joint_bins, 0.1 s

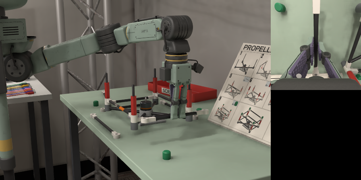R joints 36 106 93 60 -106 -96 96, 476 -591 92, 0 1 -100, 22 98 1, 9. Torso joints 578. Base. Camera -239 -1395 389, 57 80 -21, 81 -58 -3

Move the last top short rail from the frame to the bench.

134 123 129 120 132 130 130 0 128 128 128 128
